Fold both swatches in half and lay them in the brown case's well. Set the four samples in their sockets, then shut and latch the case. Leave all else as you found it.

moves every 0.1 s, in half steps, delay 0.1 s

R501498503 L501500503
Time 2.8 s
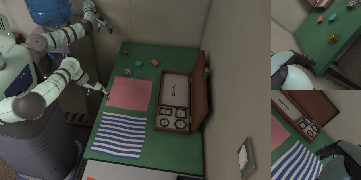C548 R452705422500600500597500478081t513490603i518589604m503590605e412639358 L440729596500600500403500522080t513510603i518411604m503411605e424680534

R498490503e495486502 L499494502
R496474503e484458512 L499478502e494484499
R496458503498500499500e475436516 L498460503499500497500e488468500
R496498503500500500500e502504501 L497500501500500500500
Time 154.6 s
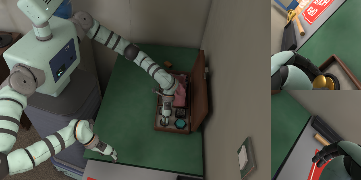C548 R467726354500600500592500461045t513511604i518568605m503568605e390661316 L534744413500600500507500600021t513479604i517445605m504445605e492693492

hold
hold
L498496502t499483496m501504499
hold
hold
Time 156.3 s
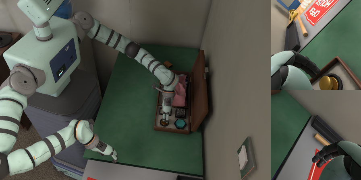C548 R467726354500600500592500461045t513511604i518568605m503568605e390661316 L535736418501600500502500600049t512492605i517429606m504430606e494691502

L514486599498484500500
L515496607500486500500
L515498607500486502500
L515498605500484502500
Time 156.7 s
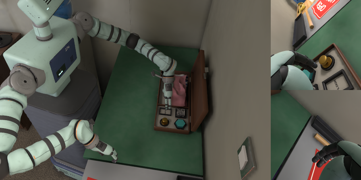C548 R467726354500600500592500461045t513511604i518568605m503568605e390661316 L538733440501600499490501600072t513503605i517418606m504418606e491691522

L517498605500484500500
L515498605500486500500
L515498605502486502500
L514498603502486502500
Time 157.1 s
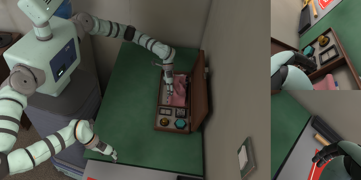C548 R467726354500600500592500461045t513511604i518568605m503568605e390661316 L542733463501600499479501598073t513503605i517418606m504418606e485688538

L515498605500484500500
L515498605500484500500
L514496603500486500500
L516496603500486500500
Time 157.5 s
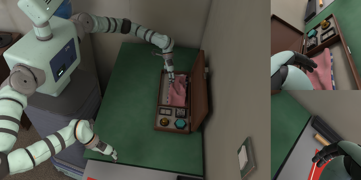C548 R467726354500600500592500461045t513511604i518568605m503568605e390661316 L546733487500600499467501594073t513503605i517418606m504418606e478685550

L517498605502484500500
L515498605502484500500
L514498603502484500500
L514502603502484500500
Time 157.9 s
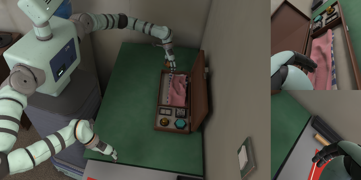C548 R467726354500600500592500461045t513511604i518568605m503568605e390661316 L550733510501600500456501590073t513503605i517418606m504418606e473681557

L514508599500484500500
L511528583500486500500
L507548564502486500500
L505550542502488500500
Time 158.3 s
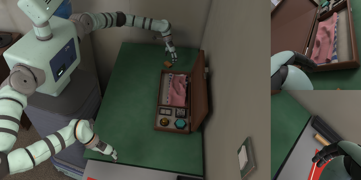C548 R467726354500600500592500461045t513511604i518568605m503568605e390661316 L553738530500600499446501584073t513503605i517418606m504418606e471683558

L502540522502492500500
L500520510
hold
L498496498
